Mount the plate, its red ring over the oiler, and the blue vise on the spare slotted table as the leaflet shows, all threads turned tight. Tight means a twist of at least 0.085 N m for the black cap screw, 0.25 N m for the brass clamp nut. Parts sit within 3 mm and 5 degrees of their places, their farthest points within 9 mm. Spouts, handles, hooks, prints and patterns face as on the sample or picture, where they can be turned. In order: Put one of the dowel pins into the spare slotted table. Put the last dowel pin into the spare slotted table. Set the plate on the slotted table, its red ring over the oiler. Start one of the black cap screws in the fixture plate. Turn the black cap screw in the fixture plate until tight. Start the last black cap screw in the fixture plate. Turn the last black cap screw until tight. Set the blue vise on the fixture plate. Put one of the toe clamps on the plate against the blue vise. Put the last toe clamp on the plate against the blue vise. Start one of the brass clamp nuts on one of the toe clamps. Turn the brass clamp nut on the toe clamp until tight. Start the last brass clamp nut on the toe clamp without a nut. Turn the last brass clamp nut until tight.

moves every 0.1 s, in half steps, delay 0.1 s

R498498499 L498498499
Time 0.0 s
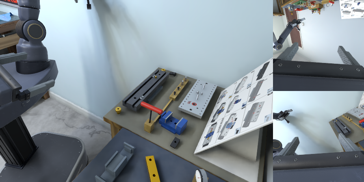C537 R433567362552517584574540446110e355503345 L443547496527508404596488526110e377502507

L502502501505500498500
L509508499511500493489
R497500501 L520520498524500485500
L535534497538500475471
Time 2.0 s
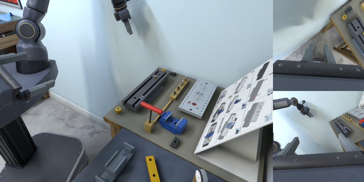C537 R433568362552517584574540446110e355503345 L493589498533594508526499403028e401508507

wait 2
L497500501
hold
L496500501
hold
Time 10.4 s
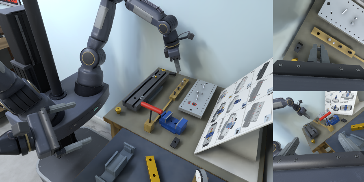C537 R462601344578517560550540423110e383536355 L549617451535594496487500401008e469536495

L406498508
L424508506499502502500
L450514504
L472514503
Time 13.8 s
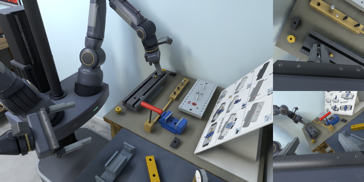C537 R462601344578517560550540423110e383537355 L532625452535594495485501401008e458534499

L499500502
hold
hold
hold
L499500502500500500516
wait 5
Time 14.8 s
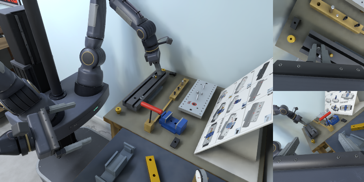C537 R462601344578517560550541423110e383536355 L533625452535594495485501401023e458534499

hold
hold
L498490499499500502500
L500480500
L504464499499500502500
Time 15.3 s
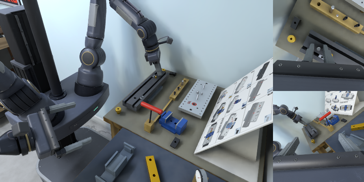C537 R462601344578517560550541423110e383536355 L533623452534594495485500401024e457534499

L514456496499500502503
L542468483500502500500
L572492468500504500504
L588516460499504502500
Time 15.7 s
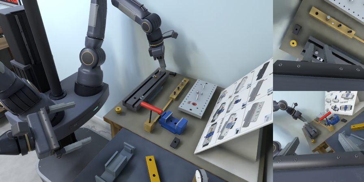C537 R462601344578517560550540423110e383536355 L541618448533594495484500401028e464535497

L587524462499504502500
L574526468
L562522474499504497500
L539516484
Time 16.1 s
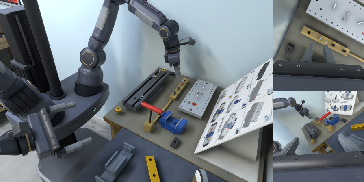C537 R462601344578517560550541423110e383536355 L556622442532595494482500402028e478539491

L524510491
L510504495500500500500
L503500499
hold
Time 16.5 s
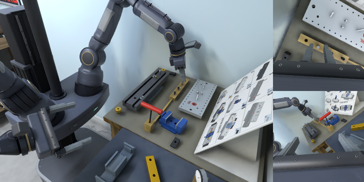C537 R462601344578517560550540423110e383536355 L560624440532594493481500402028e484541489

hold
L497506501
L497516501499500497500
L499524502
L500526500
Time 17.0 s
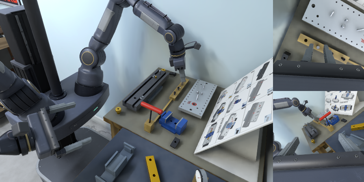C537 R462601344578517560550540423110e383536355 L560627440533594493481499402028e484541489

L498524499
L497520501
L497510501
L499502502
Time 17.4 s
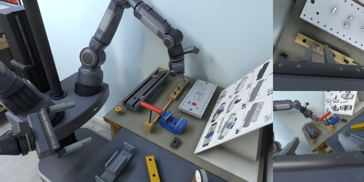C537 R462601344578517560550540423110e383536355 L560631440533594493480499402028e486542488

hold
L499498502500500500472
hold
hold
hold
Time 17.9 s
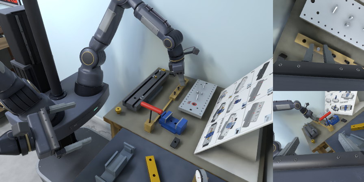C537 R462601344578517560550540423110e383536355 L560631440533594493481499402011e486542488

hold
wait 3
L498490499
L498480499
L498468499
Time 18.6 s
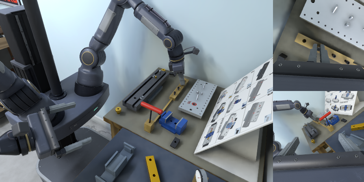C537 R462601344578517560550541423110e383536355 L560630440533594493481499402008e485542488

L496462499
L486458493500504500500
L470458483500508500500
L445460469502516501500
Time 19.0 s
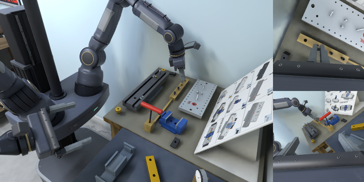C537 R462601344578517560550540423110e383536355 L559623439533594492479499402008e481540489

L423466455501522503500
L409474444501526503500
L406482442499526502500
L406488442500528500500
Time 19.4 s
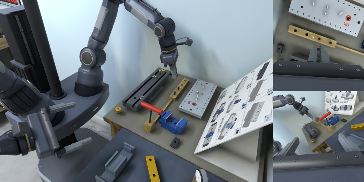C537 R462601344578517560550540423110e383536355 L543617429531594488464500407008e474537491

L402492441500530500500
L402496441499530502500
L402498441499528502500
L404502442498528499500
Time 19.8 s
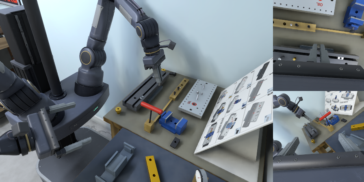C537 R462601344578517560550540423110e383536355 L523615417527595482446500416008e470535492

L406506442498526499500
L417510451498524499500
L435514461500520500500
L458514475500512500500
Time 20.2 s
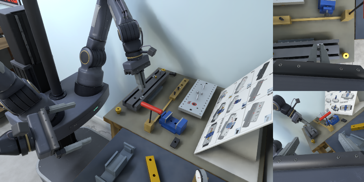C537 R462601344578517560550541423110e383536355 L505617405525594477431500427008e470535489

L477512488498506499500
L491508497
hold
hold
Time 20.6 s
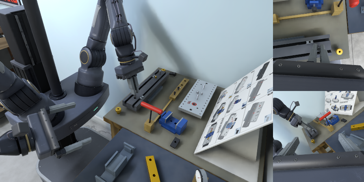C537 R462601344578517560550540423110e383536355 L501619403524594475428500430008e471535488

hold
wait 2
L499502502499502502500
L499504502
L499508502
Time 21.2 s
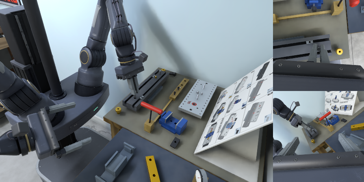C537 R462601344578517560550541423110e383536355 L501620403523594475428499431008e471535488

L499510504
L499510504
L499510502
L499512502
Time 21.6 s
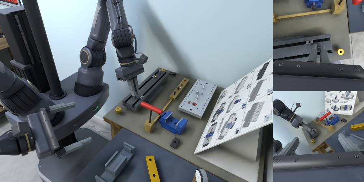C537 R462601344578517560550540423110e383536355 L501622403523594475428499431008e472535488

L499514502
L499518502
L499520502
L499522502
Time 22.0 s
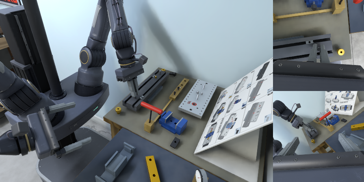C537 R461601344578517560550540423110e383536355 L501622403523594474428499431008e472535488

L499526502
L499530502
L500530500
L500532500
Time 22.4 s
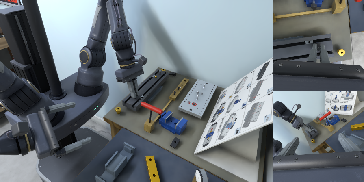C537 R461601344578517560550540423110e383536355 L501624403524594474428499431008e472535487

L499534502503500503500e523508487
L499534502
L499538502
L500500500502500501500
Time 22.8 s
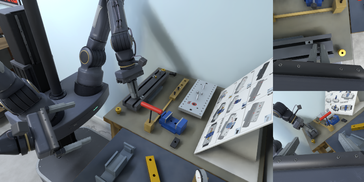C537 R461601345578517560550540423110e383536355 L501625403524593474428499431008e473536487

hold
L500500500501500503500
hold
hold
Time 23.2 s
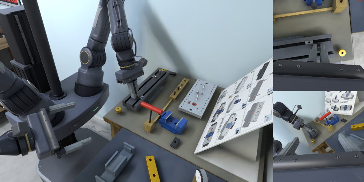C537 R462601344578517560550540423110e383537355 L501625403523594475428500431008e473536487

hold
L500500500499500502516
hold
hold
L499500502500500500500
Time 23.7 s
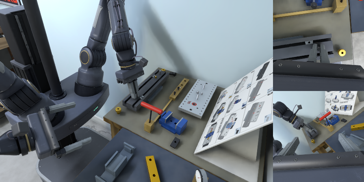C537 R462601344578517560550541423110e383536355 L501625403523594475428499431015e474536487

hold
hold
L497498501
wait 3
L499490502
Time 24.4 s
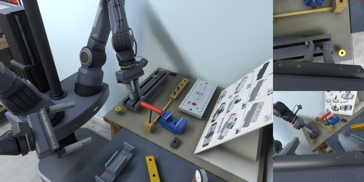C537 R462601344578517560550541423110e383536355 L501625403523594475428499431024e474536487

L499478502
L503458503500502500500
L511444504503506499514
L542444508509520499500
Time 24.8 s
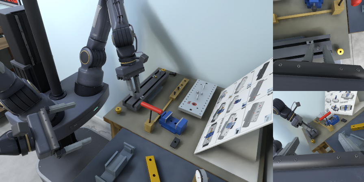C537 R462601344578517560550540423110e383536355 L502617403522594476427500432024e471535489

L572454512515536499532
L595472518520548498500
R499500502 L601488520520552498527
L607500522520556498500
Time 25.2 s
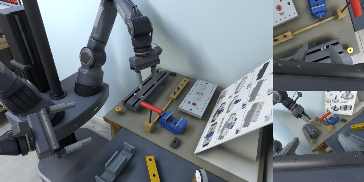C537 R462601344578517560550540423110e383537355 L520611406517597481410507457070e478538486

L607508522519556500518
L603512520517554499500
L607514522517556499517
L605518519516556501500
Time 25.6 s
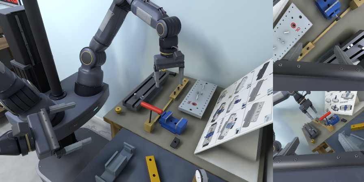C537 R462601344578517560550540423110e383536355 L542613410510599489401509496103e492545481

L605520519516556503507
L602520518513554505500
L597520518511552504500
L583518516509546503500
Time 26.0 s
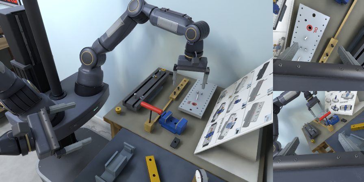C537 R462601344578517560550540423110e383536355 L563617413503600496407504535110e507558472

L568514512508538503500
L547510510506526502500
L528506505504516501500
L511502504
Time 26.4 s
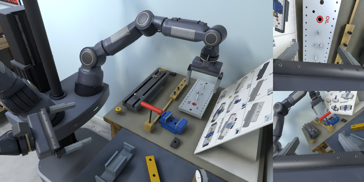C537 R462601344578517560550541423110e383536355 L574620415500600500416500554110e513567465

hold
L499498502
hold
L498500499
L497508501
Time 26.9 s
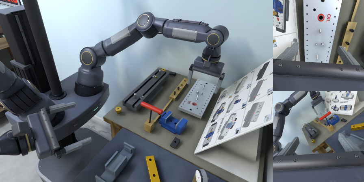C537 R462601344578517560550540423110e383536355 L575620415500600500416500554110e514568464

L497520501
L499536504
L497548503
L497550501
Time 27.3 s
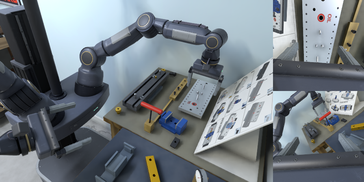C537 R462601344578517560550540423110e383536355 L575626416500600500416500554110e514569466

L497540501
L497530501
L497520501e508512507
L500510500
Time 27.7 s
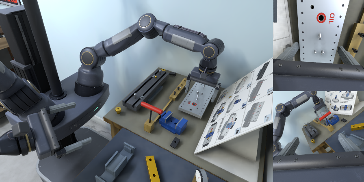C537 R462601344578517560550540423110e383536355 L574634416500600500416500554110e516570467

L499504502
hold
L497498501498500499460
L497498501498500499460
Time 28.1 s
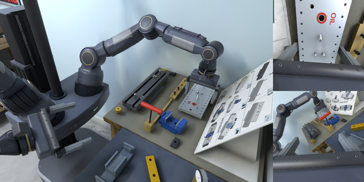C537 R462601344578517560550540423110e383536355 L575635416500600500416500554110e516571468

L497498501500500500460
hold
L500498500500500500460
L497498501500500500490
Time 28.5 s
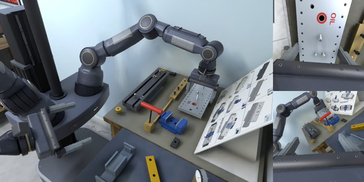C537 R462601344578517560550540423110e383536355 L574635416500600500416500554100e516571468

L499498502500500500490
L497498501500500500490
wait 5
L499488502
L497476501500496500500
L486462504500480500500
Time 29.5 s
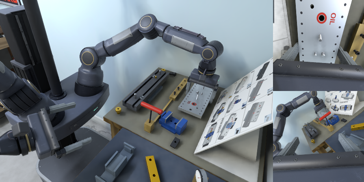C537 R462601344578517560550541423110e383536355 L575634416500600500416500554100e516570468

L471454505500462500500
L459452509500444500500
L454456510500432500500
L452464511500426500500
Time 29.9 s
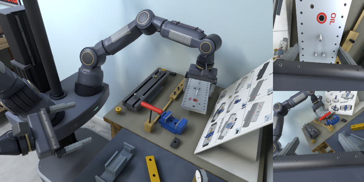C537 R462601344578517560550540423110e383536355 L569626417500600500403500525100e510562471

L450470510500426500500
L447472512500424500500
L449474512500426500500
L450476510500426500500
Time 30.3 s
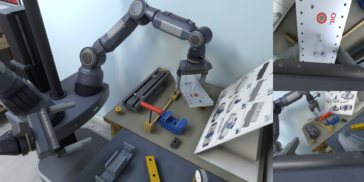C537 R462601344578517560550541423110e383536355 L559621419500600500404500471100e502553475

L448478510500424500500
L447480512499424502500
L447480512499422502500
L449480512500424500500
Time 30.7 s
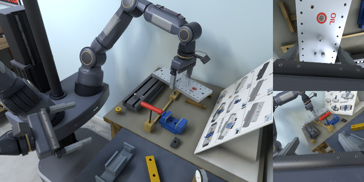C537 R462601344578517560550541423110e383536355 L548618421500600500433500425100e494546478

L450482510500426500500e467478516
L447484512500424500500
L447486512500424500500
L450486510500424500500
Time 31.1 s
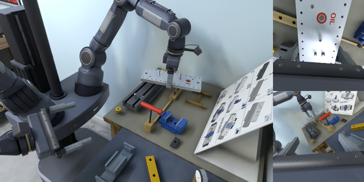C537 R462601344578517560550541423110e383536355 L538616423500600500483500402100e485541481

L452488511500426500500
L450490510499424502500
L447492512499424502500
L450496510500426500500
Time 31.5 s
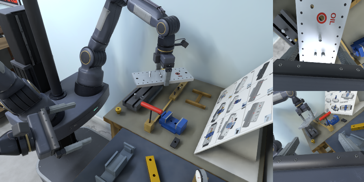C537 R462601344578517560550541423110e383536355 L528614425500600500536500407100e478537484

L450500510500426500500
L456506510500436500500
L463510509500446500500
L477514505500466500500
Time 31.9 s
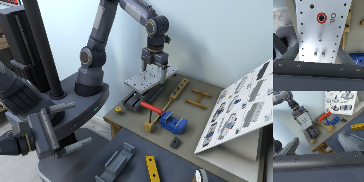C537 R462601344578517560550540423110e383536355 L519616427500600500576500435100e472535487

L486514504500480500500
L494508504
hold
hold
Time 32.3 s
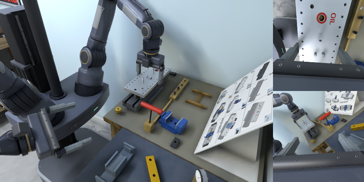C537 R462601344578517560550541423110e383536355 L516619428500600500584500446100e472535487

hold
L498496499
L498500499502500501500
L498504499
L497506501
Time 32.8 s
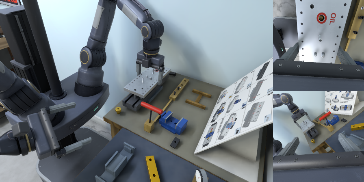C537 R462601344578517560550541423110e383536355 L516620428500600501584501446100e473535487

L497506501
L497504501
L499506502
L499508502
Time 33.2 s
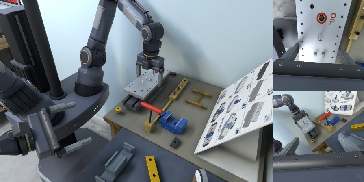C537 R462601344578517560550540423110e383536355 L516622428500600501584501446100e473536486

L497508501
L497510501
L497512501
L497512501
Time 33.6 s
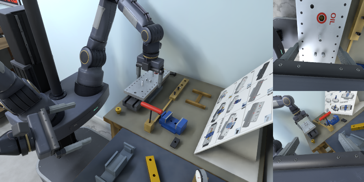C537 R462601344578517560550540423110e383536355 L516624428500600501584501446100e474536486

L497512501
L497510501
L497510501
L498512499
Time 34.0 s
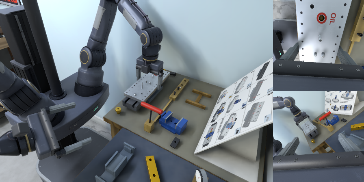C537 R462601344578517560550541423110e383536355 L516626428501600503584501446100e474536485

L497514501
L499494502500500500500
L499492502502500501500
hold
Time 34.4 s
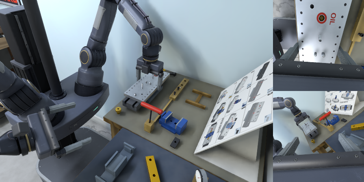C537 R462601344578517560550541423110e383537355 L516626428500600501584501446100e474536485

L499492502501500498500
hold
hold
L497492501500500500500
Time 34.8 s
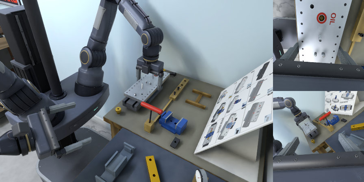C537 R462601344578517560550540423110e383536355 L516626428500600501584501446100e474536485

L497494501
L497500501
L497504501
L497506501
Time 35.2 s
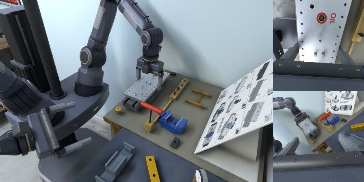C537 R462601344578517560550540423110e383536355 L516627428500600501584500446100e474536485

hold
L497502501
L499502502
L498502499
hold
L496500501
L497500503
hold
